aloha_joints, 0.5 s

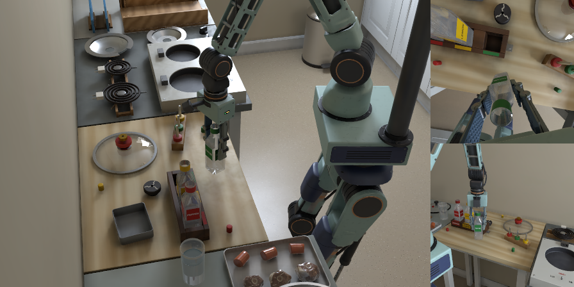R joints 19 26 32 129 -26 31 -6, 394 61 960, 0 1 -100, 63 -78 0, 45. Torso joints 436. Base. Camera 378 1264 1972, 1 -77 -64, -100 -1 0
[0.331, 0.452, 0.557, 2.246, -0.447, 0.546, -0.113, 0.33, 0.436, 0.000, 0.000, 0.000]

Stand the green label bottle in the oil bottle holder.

[0.417, 0.444, 0.706, 2.148, -0.439, 0.693, -0.464, 0.26, 0.436, 0.000, 0.000, 0.000]
